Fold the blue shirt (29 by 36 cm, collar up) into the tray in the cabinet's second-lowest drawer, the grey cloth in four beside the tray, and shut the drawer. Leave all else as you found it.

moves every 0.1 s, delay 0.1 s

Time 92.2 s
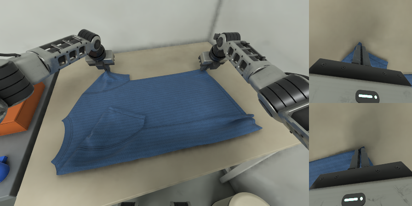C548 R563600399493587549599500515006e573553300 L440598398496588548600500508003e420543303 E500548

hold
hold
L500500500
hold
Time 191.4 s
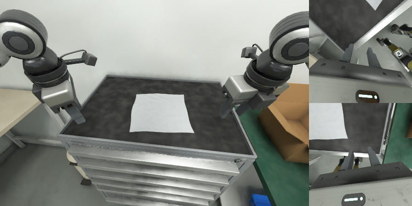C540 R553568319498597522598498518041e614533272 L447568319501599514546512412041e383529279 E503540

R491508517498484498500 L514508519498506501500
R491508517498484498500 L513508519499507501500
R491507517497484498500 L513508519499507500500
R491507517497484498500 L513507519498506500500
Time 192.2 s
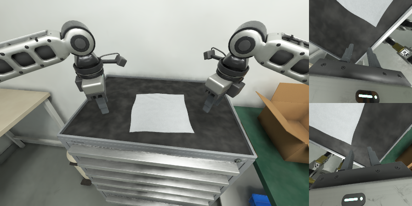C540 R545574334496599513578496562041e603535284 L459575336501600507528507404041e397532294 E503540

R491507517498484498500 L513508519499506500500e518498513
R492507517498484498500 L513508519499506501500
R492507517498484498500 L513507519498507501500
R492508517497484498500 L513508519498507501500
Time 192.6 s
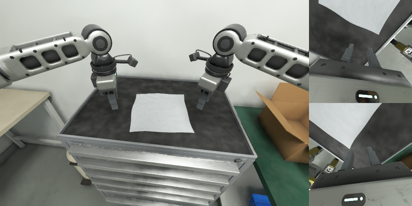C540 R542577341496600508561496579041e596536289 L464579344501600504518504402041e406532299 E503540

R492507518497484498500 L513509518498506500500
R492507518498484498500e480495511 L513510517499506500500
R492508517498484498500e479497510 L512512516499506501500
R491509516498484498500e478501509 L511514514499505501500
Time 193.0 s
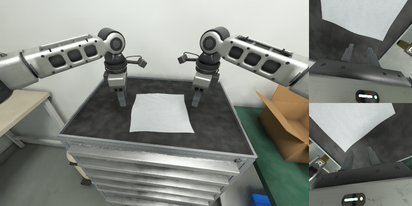C540 R538581349497600503540499592041e587535294 L470582352500600501508501400041e416533304 E503540

R491514514499484498500e479502509 L511516512500504500500
R491518513500485498500 L510517510500504500500
R491518510500487499500 L508515508500503500500
R492519507500489500500 L507513506501503500500
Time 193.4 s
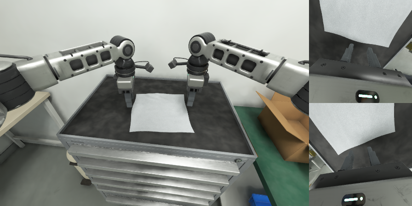C540 R535586355500600500520500598041e578536298 L474588357500600500502500400041e424536307 E503540

R494517506500491500500 L505511504
R495514504500494500500 L504509503500501500500
R497508502500497500500
hold
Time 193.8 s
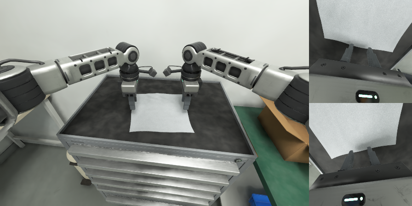C540 R531594358500600500503500600041e573539300 L477594359499600500498500400041e428538307 E503540

L500500500
hold
R500501500 L500501500
R500504499 L501504499
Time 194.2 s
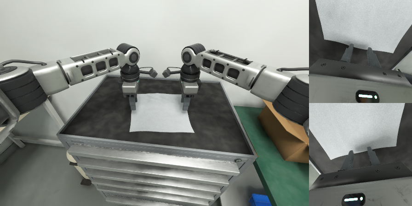C540 R531594358500600500503500600041e573540300 L478595359499600500498500400041e428539307 E503540

R501508497 L503508498
R501511498 L502511499
R501511499 L501511500
R500510500 L500510500
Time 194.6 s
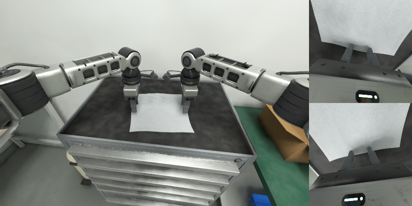C540 R532598357500600500503500600041e573541299 L478598359499600500498500400041e428540307 E503540

R500508500 L500509500
R499507500 L500507500
R500507500500500500497 L500507500500500500497
R500507500 L500508500500500500496
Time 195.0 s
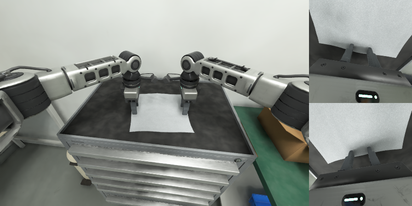C540 R532600358500600500503500600041e573543300 L478600360500600500498500400041e429542308 E503540

R500508500
hold
L500508501499500500503
hold
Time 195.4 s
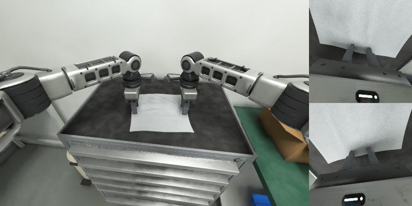C540 R532600358500600500503500600038e573543300 L478600360500600500498500400038e429542308 E503540

hold
R500508501500500501503
hold
hold
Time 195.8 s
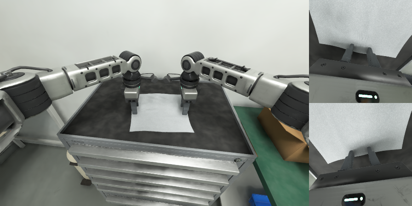C540 R532600358500600500503500600041e573543300 L478600360500600500498500400040e429542308 E503540

R500505500499500500497 L500505500
R500503500500500500490 L500503500500500500492
R500502501500500500495 L500502500
R500502500500500500504
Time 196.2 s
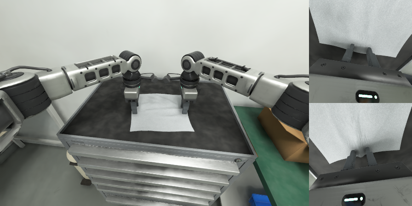C540 R532600358500600500502500600031e574543299 L478600359499600500498500400033e429542307 E503540

L499502500500500500503
hold
hold
R500502500500500500492 L500502500500500500492
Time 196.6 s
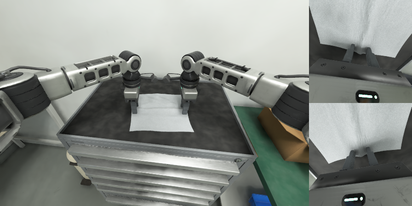C540 R531600358500600500502500600035e574543299 L478600359500600500498500400035e428542307 E503540

hold
hold
R501502500500500500503 L500502500499500500503
R501502501500500500497 L500502500499500500496
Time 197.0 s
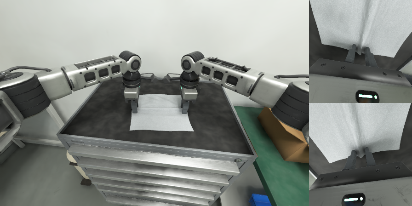C540 R531600357500600500502500600028e574543299 L478600359500600500498500400027e428542307 E503540

R500502501 L500502500500500500500
hold
R500502500
R500502500500500500494 L499502500500500500495
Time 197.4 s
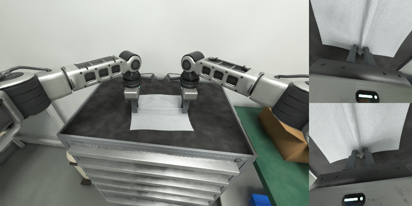C540 R532600358500600500502500600024e574543299 L478600359500600500498500400024e429542307 E503540

hold
hold
R500502500500500500495 L500502501500500500494
hold
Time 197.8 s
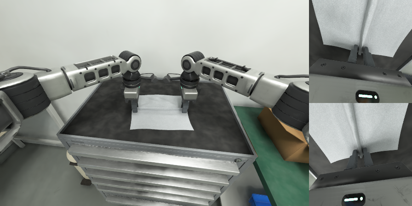C540 R532600358500600500502500600013e574543299 L478600359500600500498500400013e428542307 E503540

hold
R500502501499500500496 L499502500499500500497
L499502500499500500497
R500502500500500500500 L500502500500500500500
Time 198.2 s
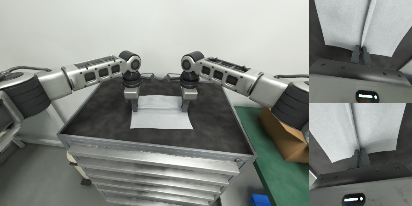C540 R532600358500600500502500600009e573543299 L478600359500600500497500400009e429542307 E503540

hold
R500502500500500500497 L500502500500500500497
hold
R500502500500500500505
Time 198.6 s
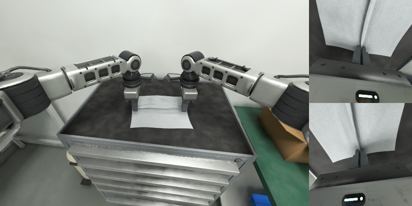C540 R532600358500600500502500600003e574543299 L478600359500600500497500400003e428542307 E503540

L499502500500500500504
R500502500500500500495 L499502500500500500495
hold
hold
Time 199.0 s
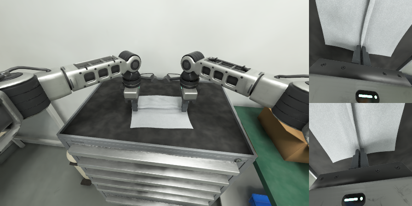C540 R531600357500600500502500600002e574543299 L478600359500600500497500400002e428542307 E503540

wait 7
R500499501 L500499500
R500496501 L500496500
R500491500 L500491500
R500487499 L500488500
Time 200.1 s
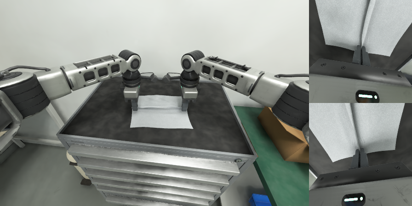C540 R531599357500600500502500600002e574543299 L478599359500600500497500400002e428541307 E503540

R500485500 L500485500e499489501
R500484501 L500484500
R500485500 L499485501
R500489499 L500488500
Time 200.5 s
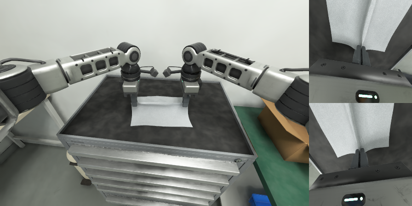C540 R532593358500600500502500600002e574540299 L478593359500600500497500400002e428538307 E503540

R500494500 L500494500
L500498500
hold
R500500500
R500499500
R500496499500501500500 L500496501500501500500
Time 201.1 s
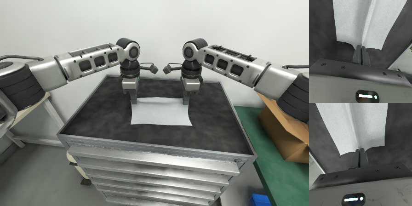C540 R532590357500600500502500600002e574539299 L478590359500600500497500400002e428536307 E503540

R500491498500502500500 L500491502500502500500
R500487496501504500500 L500486502501503500500
R499484496502505500500 L500484502502504500500
R499483496502504500500e506488499 L499483502502505500500
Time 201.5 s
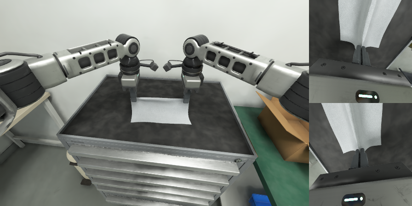C540 R531587356500600501505499600002e575537299 L478587360500600501495501400002e428535308 E503540

R499482496501504500500e505487499 L499482502501505500500
R499482495501504500500e505491499 L500482501502504500500
R500482496502503500500 L500482501503502500500
R500482497504501500500 L500482500504501500500
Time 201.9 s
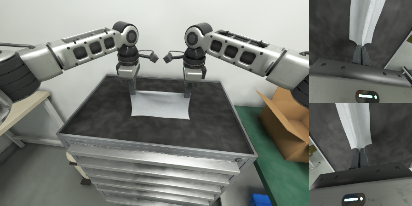C540 R531579355500600503511497599002e578532299 L478579360500600503489503401002e427531308 E503540

R499483497504500499500 L500483499504501499500
R499486497503500499500 L499486498503500499500
R500489498503501500500 L499490498502500500500
R500494499 L500494499
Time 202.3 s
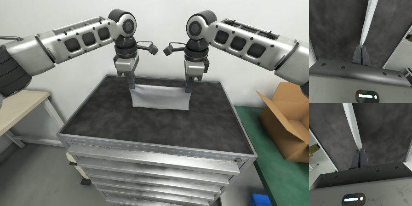C540 R531572353501600508512492599002e580529298 L478572360501600509487509401002e425528307 E503540

L501498500501500500500
hold
hold
L500500500
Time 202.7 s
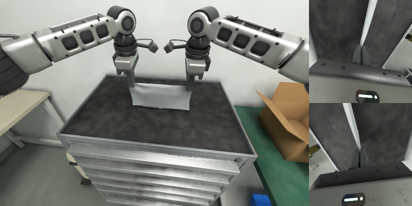C540 R531570353501599510513490599002e581528297 L478570360501599510487510401002e424527307 E503540

hold
hold
hold
hold
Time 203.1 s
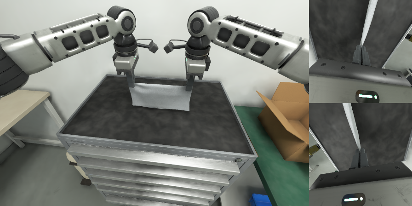C540 R531570353501599510513490599002e580528297 L478570360501599510487510401002e424527307 E503540

hold
hold
hold
hold
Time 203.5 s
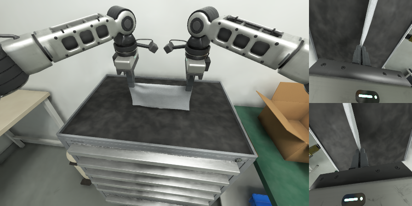C540 R531570353501599510513490599002e580528297 L478570360501599510487510401002e424527307 E503540

hold
hold
hold
hold
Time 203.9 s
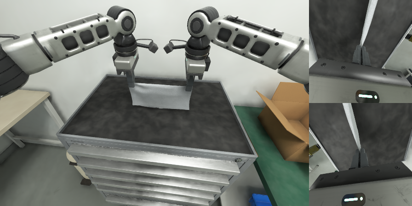C540 R531570353501599510513490599002e580528297 L478570360501599510487510401002e424527307 E503540

hold
R500501498502500500500 L500501498501500500500e495497498
R500503496503500499500 L499503496503500499500
R499506493504500499500 L499505493505500499500
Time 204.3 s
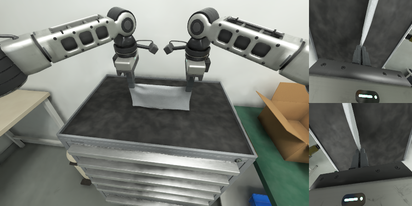C540 R531571352501599512513488598002e581529297 L478571359501599512487512402002e424527306 E503540

R499507492506500499500 L498508492506500499500
R499507491507500499500 L498508490506500499500
R499509488507500499500 L499509488507500499500
R498510487508500499500 L499510488509500499500
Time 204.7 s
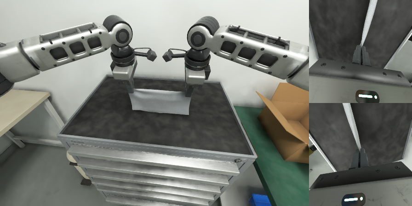C540 R530574349503598521513479597002e585531295 L477574355503598521487521403002e417529305 E503540

R499510488509500499500 L498510488509500499500
R498509488509500499500 L498509488509500499500
R498509488509500499500 L499509488509500499500
R499509488509500499500 L499509488509500499500
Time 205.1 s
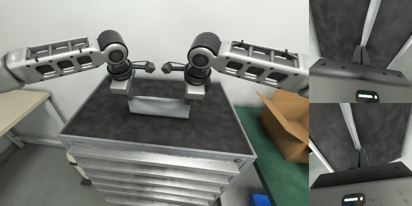C540 R529578343505594534512466593002e590533293 L477578350504594534488534407002e410532301 E503540

R499509489510500499500 L499509488509500499500
R499509489510500499500 L498509488509500499500
R498509488509500499500 L498509489509500499500
R498509488509500499500 L498509489509500499500
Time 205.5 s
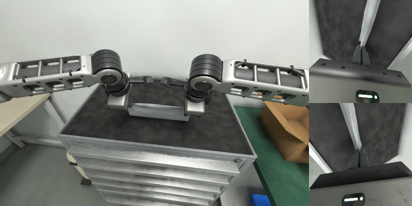C540 R529582338506588547512453587002e594536291 L476582345506588547489547413002e404535298 E503540

R499509489509500499500 L499509489509500499500
R499509490509500499500 L499509489509500499500
R499509490509500499500 L499509490510500499500
R499508490509500498500 L499509490510500499500
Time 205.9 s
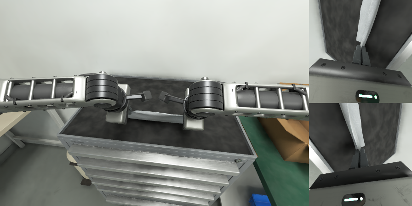C540 R528586333507581559511441580002e595539290 L475586340507581559490559420002e401538296 E503540

R499509490509500498500 L498509490509500499500
R498509490510500499500 L498509490509500499500
R499509490510500499500 L499509490509500499500e496509496
R499508490509500499500 L499509490509500499500e499508497
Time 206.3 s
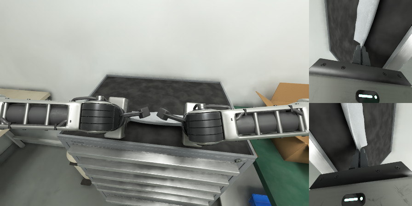C540 R528590329509571570509430571002e595543289 L475590336509571569491570429002e398543293 E503540

R499508490509500499500 L499508491509500499500
R499508491509500499500 L498508491509500499500
R499507492509500499500 L498507491510500499500
R499506492509500498500 L499506492509500499500
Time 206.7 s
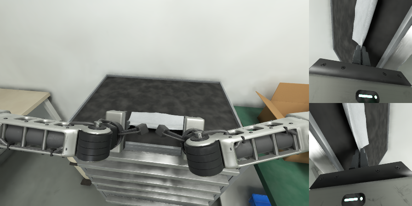C540 R527593325510561579508421561002e593548289 L474593332510561579492579439002e397547292 E503540

R499506493509500498500 L500506494508500499500
R499506494507500499500 L500505494507500499500
R500505495506500500500 L500504495507500499500
R500503496505500499500 L500503496505500500500
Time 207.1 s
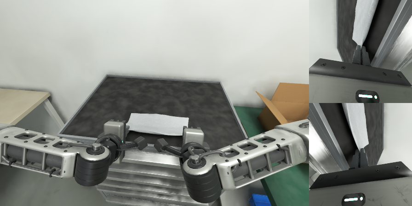C540 R527596322511551585507414551002e590553290 L474596329511551585494586449002e398553290 E503540

R499502497504500499500 L499503497504500500500
hold
hold
L500500500
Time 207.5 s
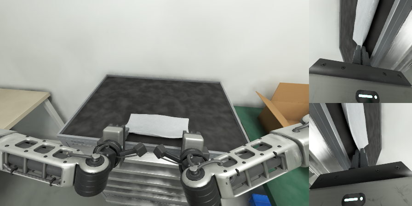C540 R526597321511547587506412547002e588555290 L474597328511547588494588453002e398555289 E503540

hold
R500500500500500500510 L500500500500500500510
R500499500500500500507 L500499500500500500507
R501498501500500500509 L500498501
R501497501e500495502 L500497501
R500497501 L500497501
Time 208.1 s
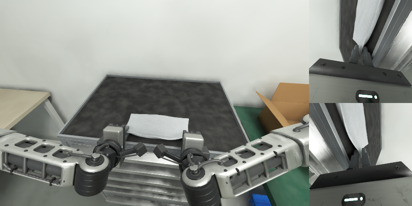C540 R527596321511547587506412547014e589554290 L474596328511547588494588453012e398555289 E503540

R499498500 L500498500500500500510
R500499498 L500499498
R500499494 L499499494
R499498490 L499498490500500500492
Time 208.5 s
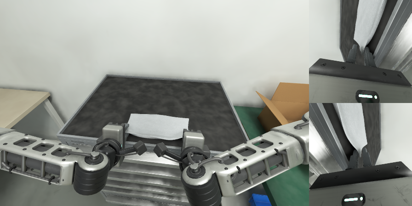C540 R527595321511547587506412547014e588553291 L474595328511547588494588453022e398555289 E503540

R498496486499500500500 L498496487499500500500
R498494485498500501500 L498494485498500500500
R498492485497500501500 L498492486497500501500
R498491487496500500500 L500493490497500501500
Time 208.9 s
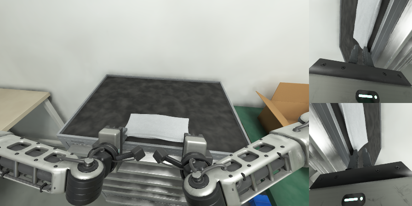C540 R526594316511548587506412548014e587554291 L473594323511548587494588453014e397555288 E503540

R499494492 L500496495
Le501497502
hold
hold
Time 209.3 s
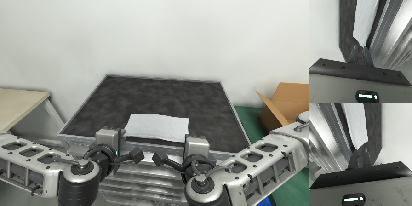C540 R525591312511552585506414551014e586555291 L473592319511551586493586450014e397554289 E503540

B499500499
B492500494
B479500483
B464501471
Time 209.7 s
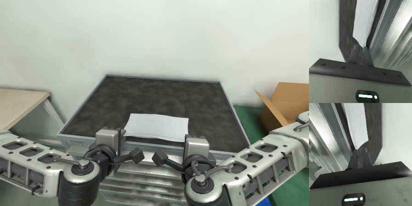C540 R525591312511552585506414551014e586555290 L473592319511551585493586450014e397554288 E503540

L501499498 B452502461
B445502454
B442502451
R501500500 B443503453
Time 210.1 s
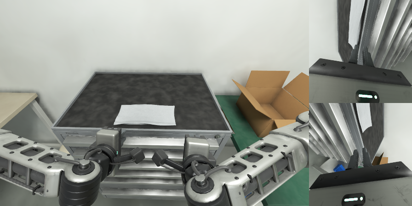C540 R525591312511552585506414551014e586555291 L473592320511551586493586450014e397554289 E503540

B449503458
B458502465
B471500476
B486500488
